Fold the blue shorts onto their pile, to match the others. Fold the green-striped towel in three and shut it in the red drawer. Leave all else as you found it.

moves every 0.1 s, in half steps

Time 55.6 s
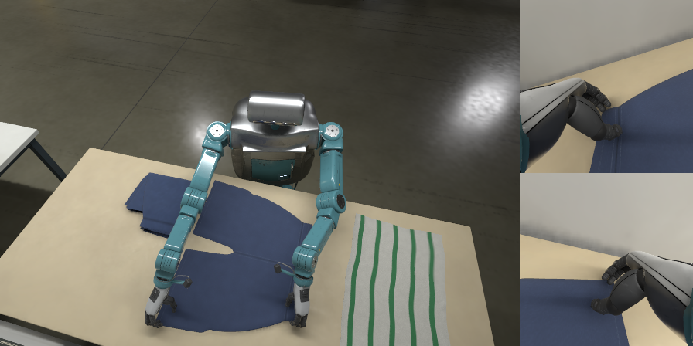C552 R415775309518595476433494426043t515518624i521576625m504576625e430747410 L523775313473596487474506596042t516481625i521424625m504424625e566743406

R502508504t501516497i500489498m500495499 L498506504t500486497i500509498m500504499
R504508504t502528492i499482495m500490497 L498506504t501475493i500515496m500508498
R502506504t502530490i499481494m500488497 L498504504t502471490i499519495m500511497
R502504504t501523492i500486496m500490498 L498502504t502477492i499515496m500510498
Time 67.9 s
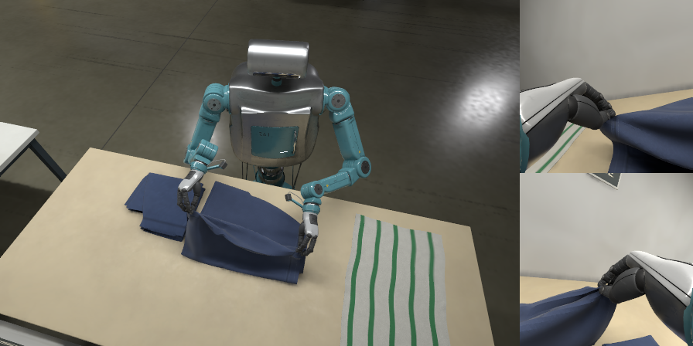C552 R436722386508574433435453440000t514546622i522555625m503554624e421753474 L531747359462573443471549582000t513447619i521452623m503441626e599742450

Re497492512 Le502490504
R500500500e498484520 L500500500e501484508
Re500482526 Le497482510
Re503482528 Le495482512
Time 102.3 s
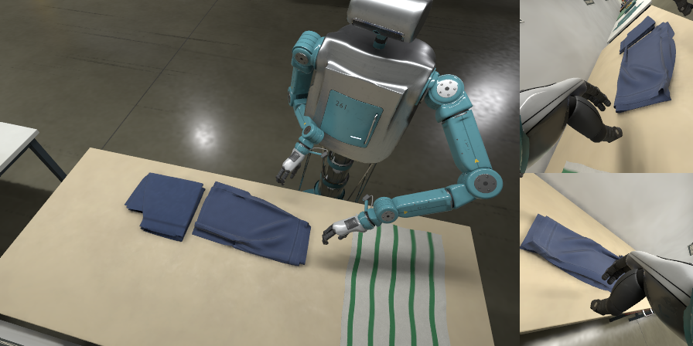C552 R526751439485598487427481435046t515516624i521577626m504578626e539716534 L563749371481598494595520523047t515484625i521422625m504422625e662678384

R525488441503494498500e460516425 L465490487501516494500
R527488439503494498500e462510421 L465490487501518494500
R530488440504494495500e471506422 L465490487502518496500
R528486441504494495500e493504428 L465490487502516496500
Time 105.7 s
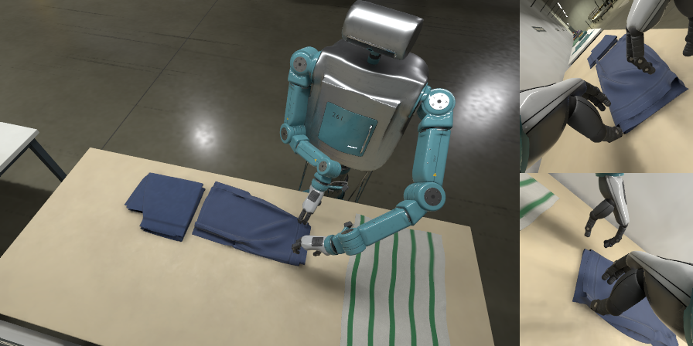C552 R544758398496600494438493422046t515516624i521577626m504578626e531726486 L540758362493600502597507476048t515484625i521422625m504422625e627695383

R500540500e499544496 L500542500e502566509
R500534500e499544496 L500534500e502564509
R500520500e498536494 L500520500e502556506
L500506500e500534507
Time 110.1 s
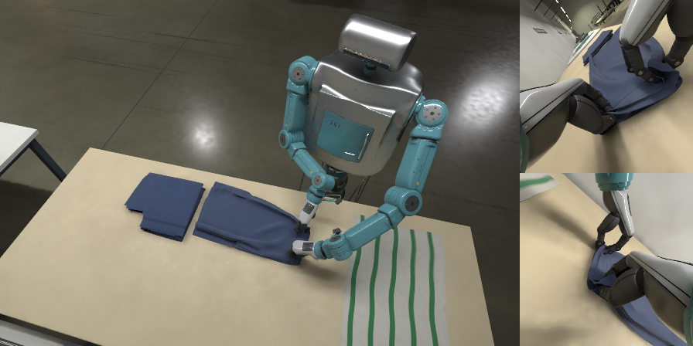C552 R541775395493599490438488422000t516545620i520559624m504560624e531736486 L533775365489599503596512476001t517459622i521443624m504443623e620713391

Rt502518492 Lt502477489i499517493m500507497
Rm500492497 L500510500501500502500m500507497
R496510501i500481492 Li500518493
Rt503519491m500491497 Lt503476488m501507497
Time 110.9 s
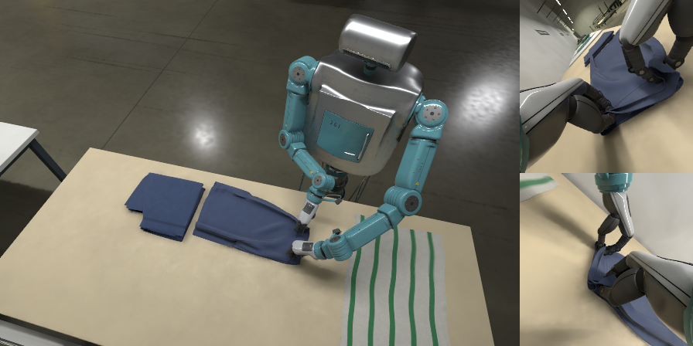C552 R541775394493599490438488422000t515545620i519559625m504559624e531736486 L532775365487599503596513476000t517458622i522443624m505446623e620714391

hold
Rt503520490 Li499519492
Rm500491496 Lt502475488m500506497
hold
Lt501475488m500507497
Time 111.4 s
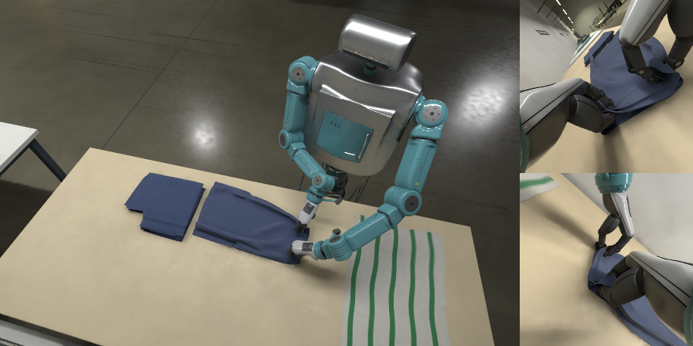C552 R541775394493599490438488422000t515545620i518559625m504559624e530736486 L532775365487599503596513477000t518457622i526444625m505446623e620714391

hold
hold
R495500504 L503500500t502475487
R495488504 L503488500
R495476504e490498497 L500476500
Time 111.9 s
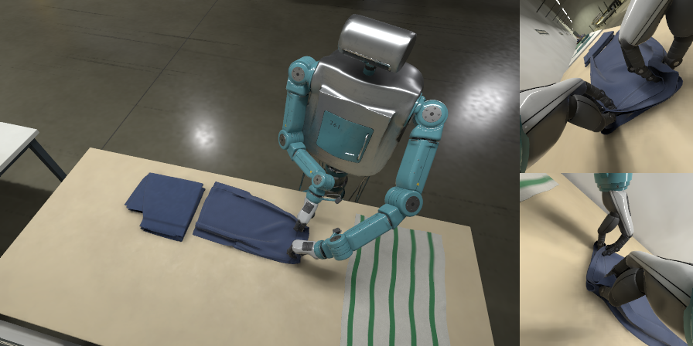C552 R540773395493599491438488422000t515545620i518558625m504558624e530736486 L532773366488599503596512476000t517457622i527445625m504447623e621714390

R497466502i502480491 L497464500
R497460502m501491496 L497460500
R497462502 L497462500
R498466501 L498466501
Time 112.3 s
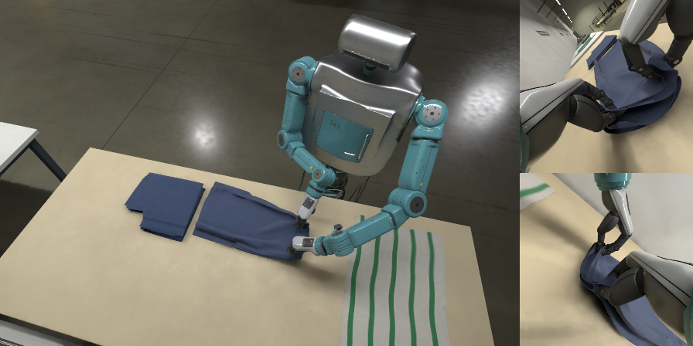C552 R540766395493599491438488422000t514545620i516558625m504558625e529736485 L532765366488599503596512477000t517457622i527445625m504447623e622712388

R498474501 L498472501
R498484501
Rt504521490 L499496498
hold
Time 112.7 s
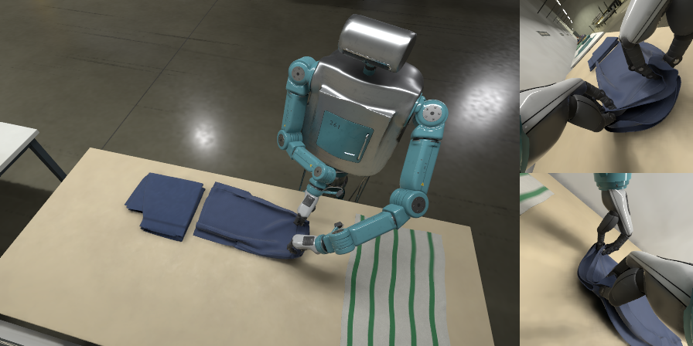C552 R539763396493599491438488422000t514545621i516558625m504558625e529735484 L532763366488599503596512476000t517457622i527445625m504447623e623711387

hold
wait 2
R495490504 L498490501500498500500
R489480506 L497480502500496500500
R485472507 L495470504500494500500
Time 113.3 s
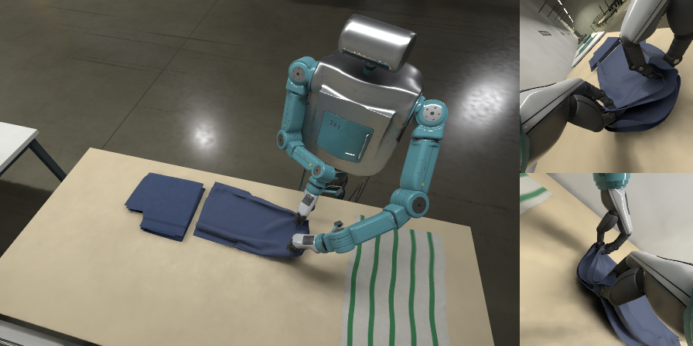C552 R538761396493599491438488422000t514545621i516559625m504559625e528735485 L531761366488599503597512478000t517457622i527445625m504447623e624711387

R483468508500502500500 L491466504500494500500
R481462512 L489462506500494500500
R480460513e482496496 L489460506500492500500
R478456511e480494493 L489456506500492500500
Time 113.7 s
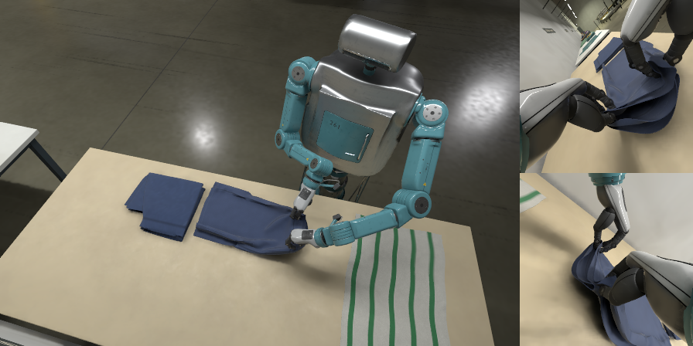C552 R534753398493599491437488423000t514545621i516559625m504559625e525735484 L529753367488599502598512483000t517457622i527445625m504447623e624709385

R478454511m501490495 L488454504500492500500
R477454513 L488454504500490500500e500482487
R477454513501502502500 L489454506500490500500
R477456513 L489454506500492500500
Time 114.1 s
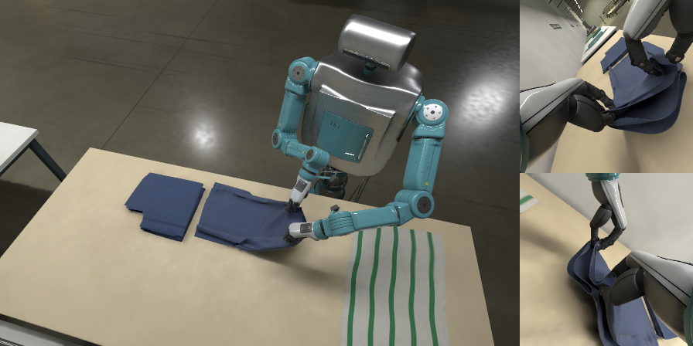C552 R530744400493599491437488423000t514546621i516558625m504559625e522734483 L527744368488599501599512489000t517457622i527445625m504447623e624706383

R478458511i503479491 L489458506500492500500
R480462510 L489460506500492500500
R482464509 L491464504500494500500
R483470508502502499500 L494468502500494500500
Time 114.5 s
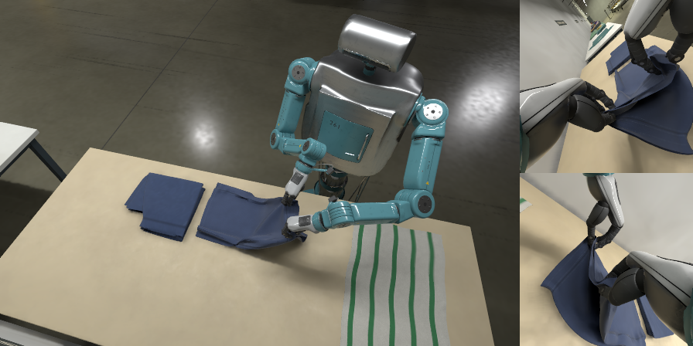C552 R526736403492599491437488423000t514545621i516558625m504559625e520732480 L525736370488599501599512494000t517457622i527445625m504447623e623703382

R488476507 L496474501
R494486505 L497486500500498500500i492518492
Lt502475487
Li495520491
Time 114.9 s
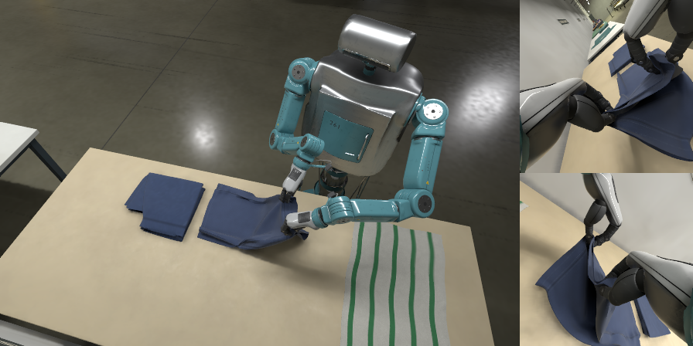C552 R523731403493599491436488424000t514545621i516559625m504559625e519731479 L524731370488599501599512497000t515457622i519443625m504447623e622702381

hold
Lm501507497
R501500502 L500498497t501474487
R500494500e494494502 L500494500
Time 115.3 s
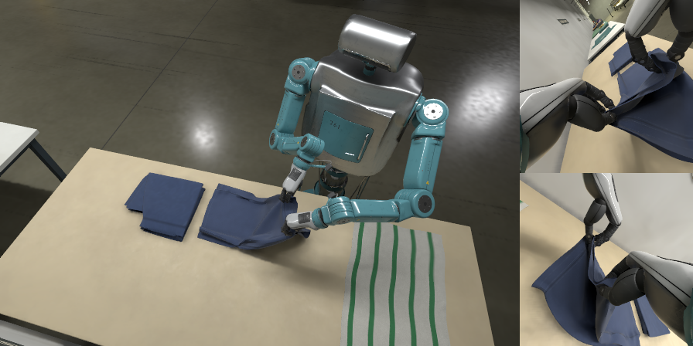C552 R524731404493599491436489424000t514545621i516558625m504559625e519731479 L524731370488599501599512497000t519457623i527445625m505448623e622702381

R500486500e495484504 L500486500e500488503
R500478500e498476504 L500478500e498480507
R503472500e501470504 L500470500e498474507
R501464502e501464504 L500464500m500507497e499466508
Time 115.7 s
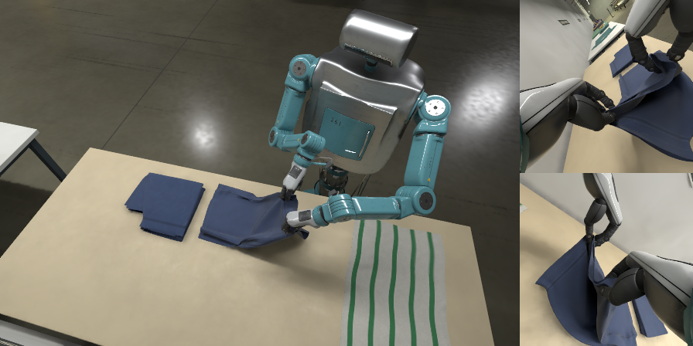C552 R524727404493599491436489424000t514545621i516558625m504559625e519727479 L524727370487599501599513497000t519457623i527444625m505448623e621698382

R500458500498500501500e501458504 L500458500e499460508
R500452500e501454502 L500450500t500473486e498456507
R501448502e503452498 L500446500e498454507
R501450502e503452498 L502450499i492520491e499454506
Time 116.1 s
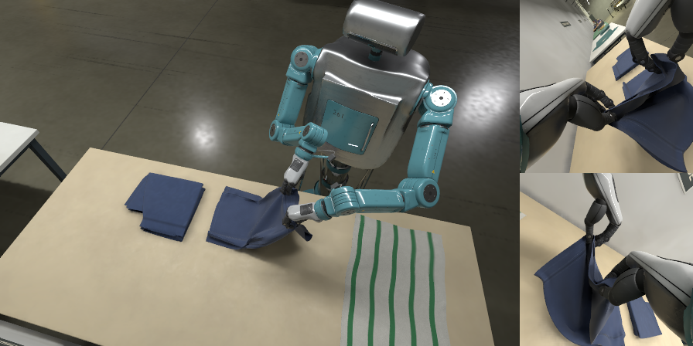C552 R524718404492599490436488424000t514545621i516558625m504559625e519717479 L524718370488599501599512497000t519457623i527444625m505449624e621689384

R500456500e501454502 L502456499e499456506
R500456500e501454502 L500456500e499456506
R500456500e501454502 L500456500e499456506
R500458500e502456503 L500458500m500507496e499458506
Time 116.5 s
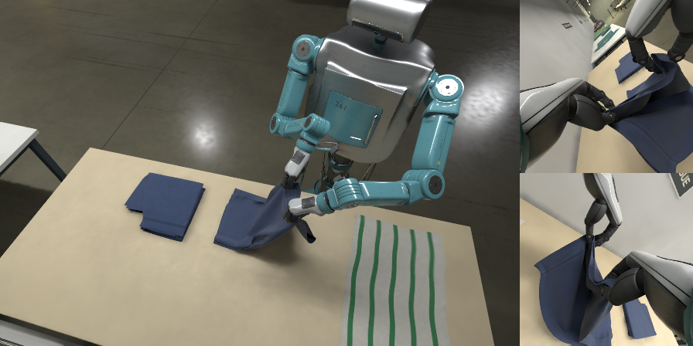C552 R524707404492599491436488424000t514545621i516558625m504559625e519707479 L524707370488599501599512497000t519457623i527445625m505449624e620679385

R500458500e502456503 L500458500e499458506
R500456500e501456502 L500456500e499456506
R500458500e500456503 L500458500e499458506
R500460500e500456503 L500460500e499458506
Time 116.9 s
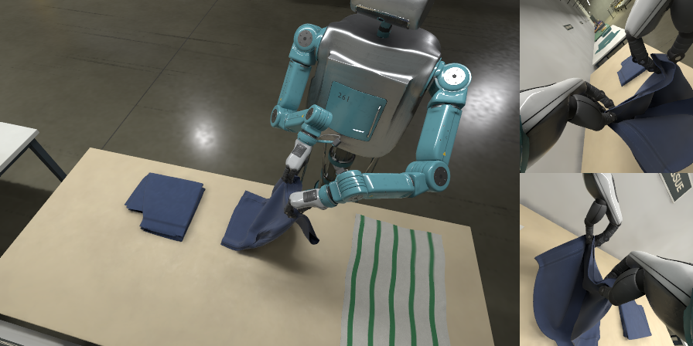C552 R524698403492599490436488424000t514545621i516558625m504559625e520698480 L524698370488599501599512497000t519457623i527445625m505449624e620670386

R500458503e501456502 L500456500e498458504
R500456500e501456502 L500456500e500458503
R500458500e501456502 L502460499e500458503
R500460500e500456503 L502460499e500458503
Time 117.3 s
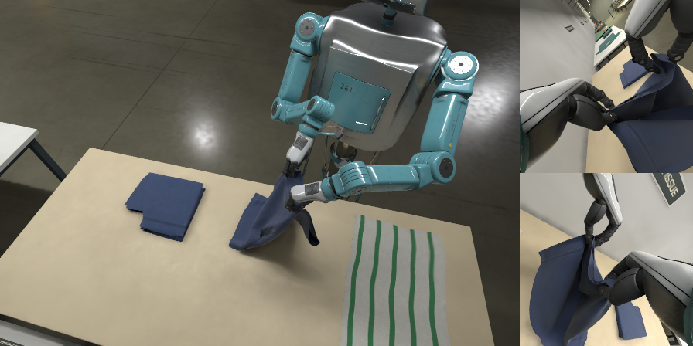C552 R524690404492599490436488424000t514545621i516558625m504559625e520689480 L524690370488599501599512497000t519457623i527445625m505449624e620661387

R501458502e501456502 L500456500e498458504
R501458502e501456502 L500456500e498458504
R500456500e502456499 L500456500e500456503
R500458500e500456500 L500458500e500458503
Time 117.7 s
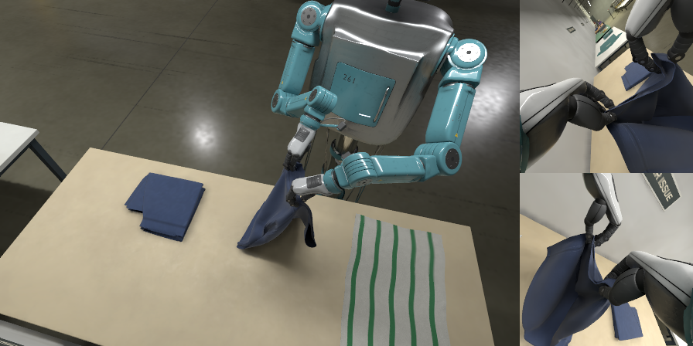C552 R524682404492599490436488424000t514545621i516558625m504559625e520680481 L524682370488599501599512497000t519457623i527445625m505449624e620652388

R500456500e500456500 L500456500e500458503
R498458501e501456502 L500458500e498458504
R498456501e500456500 L500456500e498456501
R501458502502500499500e500458500 L500458500e500458503
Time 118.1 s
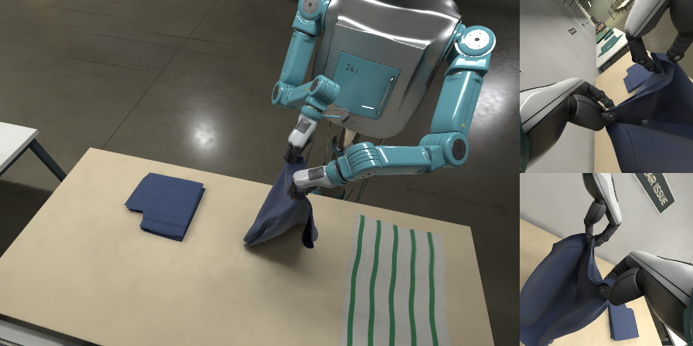C552 R523672404492599490436488424000t514545621i516558625m504559625e520671481 L524672370488599501599512497000t519457623i527445625m505449624e619643389

R501458502e500456500 L500456500e500460503
R500456500e500456500 L500456500e500458503
R500456500e500456500 L500456500e498458501
R500458500e501458502 L500458500e498460501
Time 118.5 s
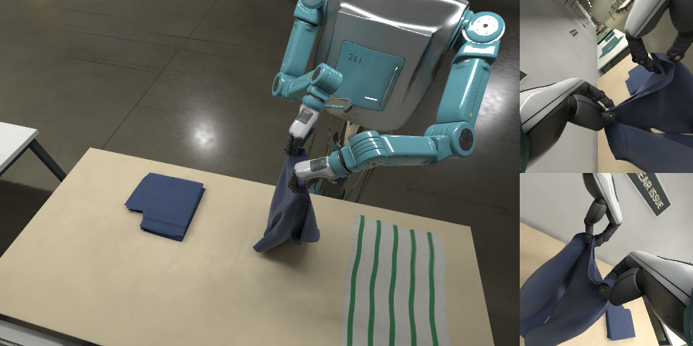C552 R524663404493599491436488424000t514545621i516558625m504559625e520661481 L524663370488599501599512497000t519457623i527445625m505449624e619635389

R500458500e501458502 L500458500e500460503
R500456500e500456500 L502456499e498458501
R501458502e500458503 L500458497e500458503
R501464502e499460506 L499462498e498462504
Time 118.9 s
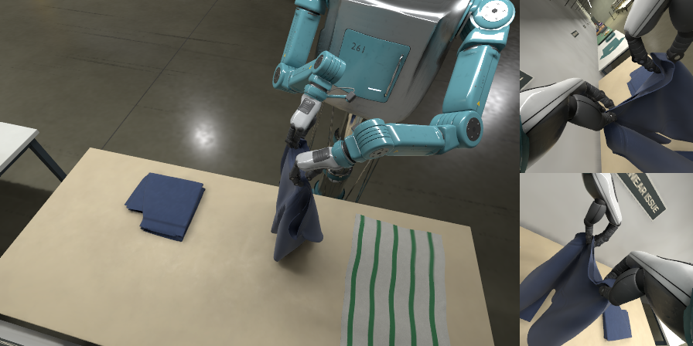C552 R524654404493599491436488424000t514545621i516558625m504559625e520652481 L524654370488599501599512497000t519457623i527445625m505449624e619626390

R500472500e499464508 L500470500e499466506
R500478500e499474506 L500478500e500476503
R500486500e500486503 L500486500e500488503
hold
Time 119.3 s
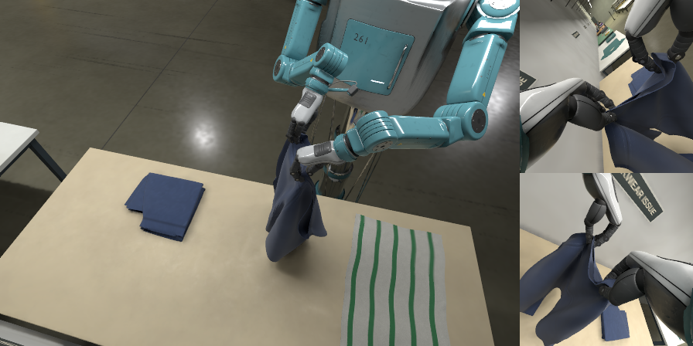C552 R524649404493599491436488424000t514545621i516558625m504559625e520646482 L524649370488599501599512497000t519457623i527445625m505449624e618621391

hold
hold
hold
hold
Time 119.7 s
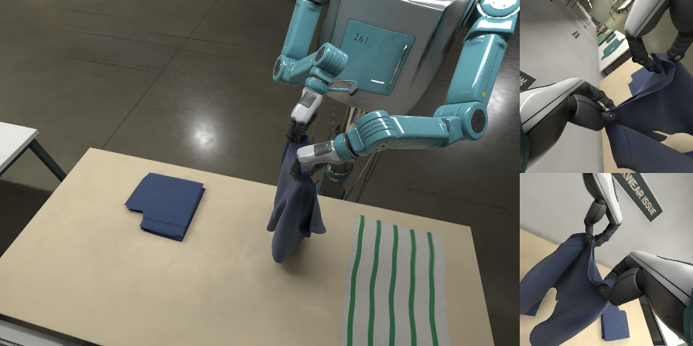C552 R524649403493599491436488424000t514545621i516558625m504559625e520646482 L524649370488599501599512497000t519457623i527445625m505449624e618621391

R501498502
hold
hold
hold
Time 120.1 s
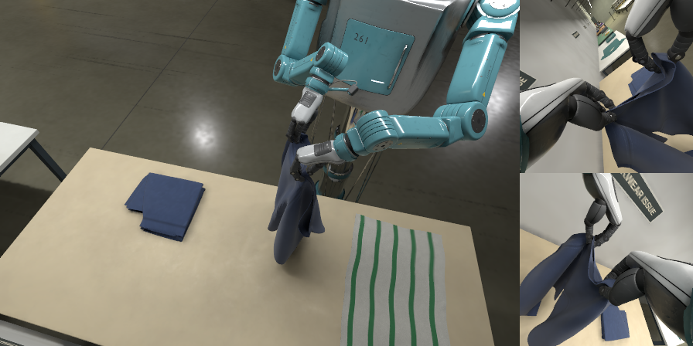C552 R524649404493599491436488424000t514545621i516558625m504559625e520646482 L524649370488599501599512497000t519457623i527445625m505449624e618621391

hold
hold
hold
hold
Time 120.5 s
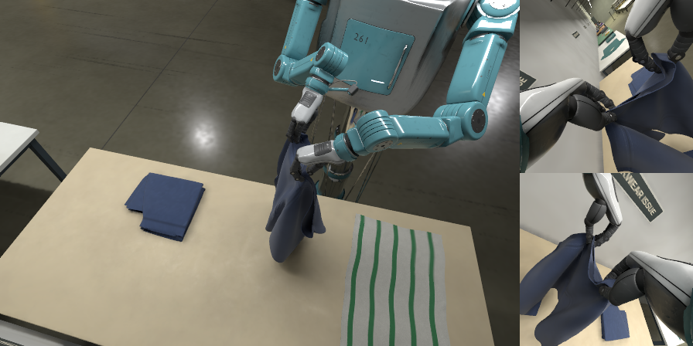C552 R524649404493599491436488424000t514545621i516558625m504559625e520646482 L524649370488599501599512497000t519457623i527445625m505449624e618621391

hold
hold
hold
hold
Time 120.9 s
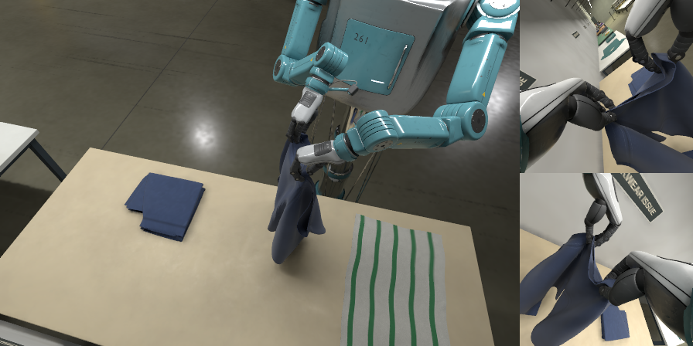C552 R524649404493599491436488424000t514545621i516558625m504559625e520646482 L524649370488599501599512497000t519457623i527445625m505449624e618621391

L500498500
hold
hold
hold
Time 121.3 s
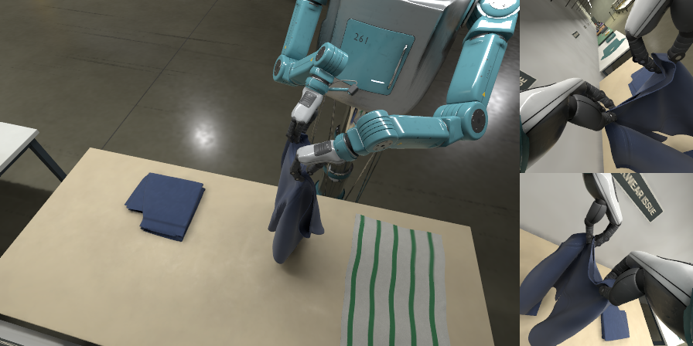C552 R524649404493599491436488424000t514545621i516558625m504559625e520646482 L524649370488599501599512497000t519457623i527445625m505449624e618621391

hold
hold
hold
hold
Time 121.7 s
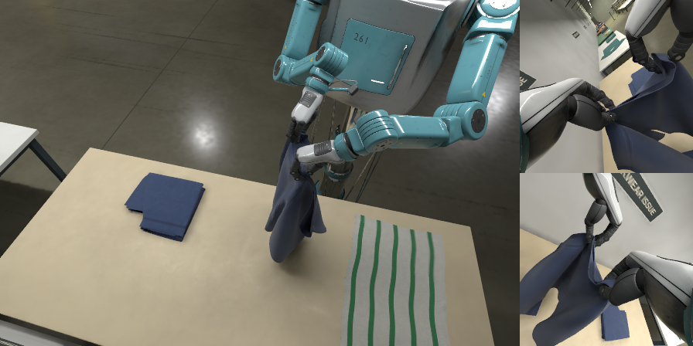C552 R524649404493599491436488424000t514545621i516558625m504559625e520646482 L524649370488599501599512497000t519457623i527445625m505449624e618621391

hold
hold
hold
hold
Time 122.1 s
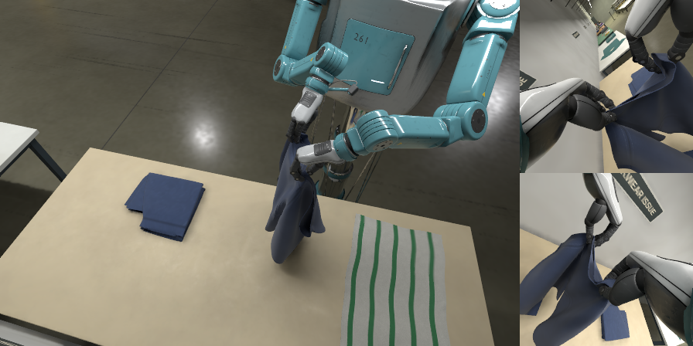C552 R524649404493599491436488424000t514545621i516558625m504559625e520646482 L524649370488599501599512497000t519457623i527445625m505449624e618621391

hold
hold
hold
hold
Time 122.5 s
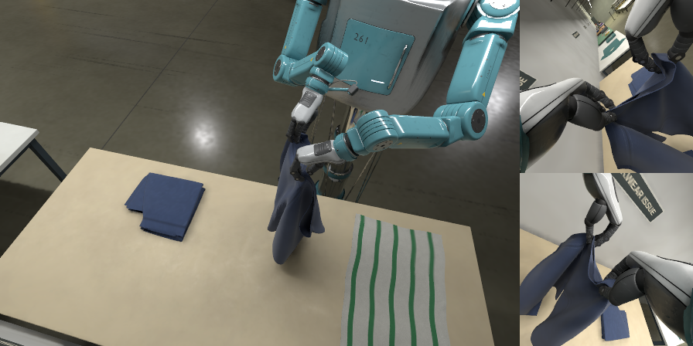C552 R524649404493599491436488424000t514545621i516558625m504559625e520646482 L524649370488599501599512497000t519457623i527445625m505449624e618621391

hold
hold
hold
hold
